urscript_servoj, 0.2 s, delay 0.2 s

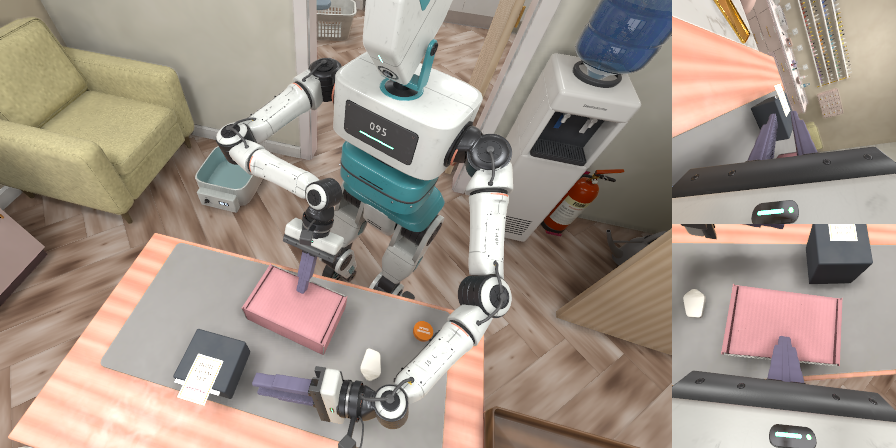R joints 79 11 -82 103 -124 92 75, 476 42 91, 42 10 -90, 23 -97 0, 0. L joints 57 32 -53 51 -46 52 -7, 698 135 114, 45 -86 -23, -8 -29 95, 26. Torso joints 367. Base. Camera 749 324 875, -49 -35 -80, -62 78 4
servoj([1.3749, 0.1928, -1.4273, 1.8042, -2.1681, 1.6102, 1.3174]) # right
rq_move(255) # right
servoj([1.0004, 0.5652, -0.9178, 0.8843, -0.7983, 0.9073, -0.1179]) # left
rq_move(203) # left
set_torso([0.367])
set_base([0.000, 0.000, 0.0000])

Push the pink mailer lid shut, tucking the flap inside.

servoj([1.3721, 0.1922, -1.4299, 1.7998, -2.1683, 1.6066, 1.3149]) # right
servoj([0.9845, 0.5344, -0.8783, 0.8257, -0.7641, 0.9101, -0.1673]) # left
